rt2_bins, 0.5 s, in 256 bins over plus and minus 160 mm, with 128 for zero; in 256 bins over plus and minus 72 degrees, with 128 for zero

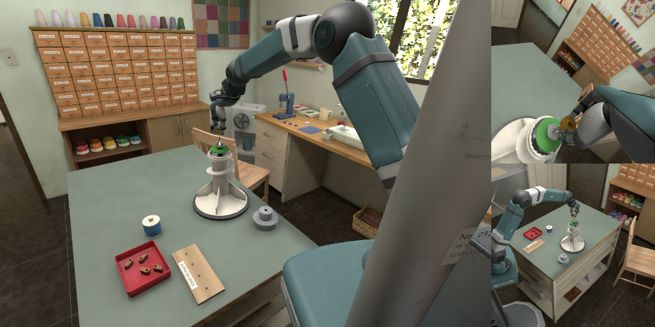R 679 271 328, 0 0 -100, 92 38 0, 15, tips 16 25 124, 15 66 126, 7 45 63. Base. Camera -176 328 635, 87 -16 -46, -17 -99 2

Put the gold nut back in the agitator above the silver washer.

0 128 128 108 129 125 128 254 128 128 128 128 128 128 128 128 128 128 128 128
